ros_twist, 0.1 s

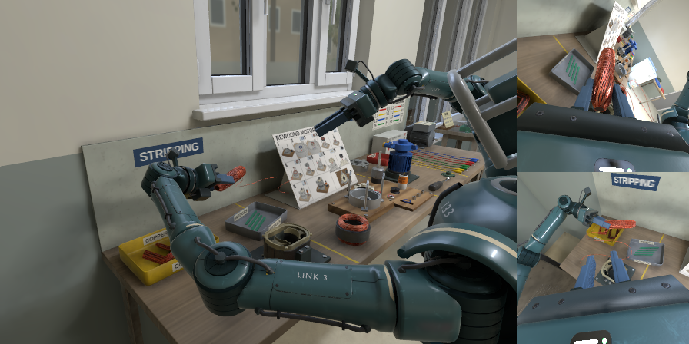R 423 26 375, 61 54 -57, 66 -75 0, 28. L 624 169 219, 15 -93 -33, -76 -32 56, 34. Base. Camera -12 642 521, 69 -65 -32, -69 -73 0

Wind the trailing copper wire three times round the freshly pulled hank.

right_twist: {linear: {x: 0.031, y: 0.030, z: -0.029}, angular: {x: 0.00, y: 0.00, z: 0.00}}
right_gripper: {position: 0.028}
left_twist: {linear: {x: 0.057, y: -0.110, z: 0.076}, angular: {x: -0.14, y: 0.46, z: 0.38}}
left_gripper: {position: 0.000}
cmd_vel: {linear: {x: 0.000, y: 0.000}, angular: {z: 0.00}}
